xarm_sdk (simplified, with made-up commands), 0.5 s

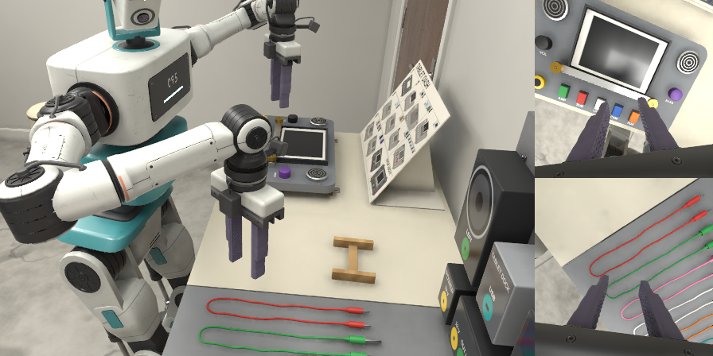R 419 -319 147, 0 0 -100, 86 -52 0, 48. L 331 271 211, 0 0 -100, 63 -78 0, 45. Base. Camera 615 -945 720, -21 83 -52, 96 26 2
right.set_servo_cartesian([418.9, -318.6, 146.5, -179.9, 0.0, 58.9])
right.set_gripper_position(320)
left.set_servo_cartesian([330.8, 270.7, 211.3, 180.0, 0.4, 39.1])
left.set_gripper_position(296)
base.move(0.0, 0.0, 0.0)

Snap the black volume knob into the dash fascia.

finish()
